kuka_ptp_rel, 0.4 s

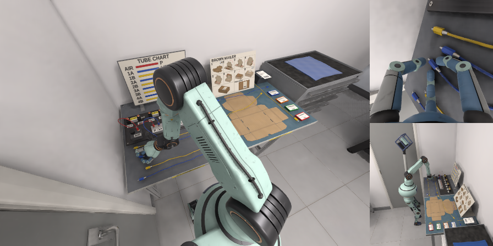R joints -22 45 124 120 43 6, 387 326 19, 16 73 -67, -15 -65 -74, 25, tips 0 -21 146, 19 9 146, -18 9 146. Torso joints 315. Base. Head -20 53. Camera 38 184 709, 56 -21 -80, -34 -94 0

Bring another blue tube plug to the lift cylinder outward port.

PTP_REL {A1 0.11, A2 0.14, A3 -0.02, A4 0.00, A5 0.08, A6 -0.14}
GRIP(16.2)
SET_thumb({thumb_x 0.0, thumb_y 3.0, thumb_z -1.0})
SET_index({index_x -5.2, index_y -3.1, index_z -2.6})
SET_middle({middle_x 4.9, middle_y -2.4, middle_z -2.4})
